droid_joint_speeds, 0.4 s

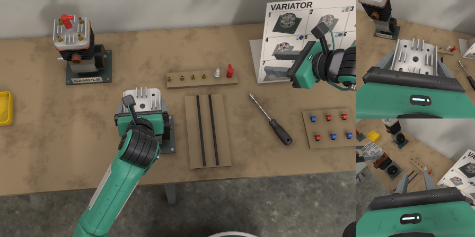R joints 58 74 -22 124 -96 79 23, 543 -362 362, 71 28 -64, 37 -93 0, 42. L joints 62 12 -47 104 -146 87 32, 676 -34 251, 68 -38 -63, -49 -87 0, 106. Torso joints 556. Base. Camera 305 87 1113, 31 -20 -93, -55 -83 -1

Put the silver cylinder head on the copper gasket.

[0.00, 0.00, 0.00, 0.00, 0.00, 0.00, 0.00, 0.62, -0.02, 0.01, -0.01, 0.00, 0.00, -0.01, 0.00, 0.13, 0.000, 0.000, 0.000, 0.000]
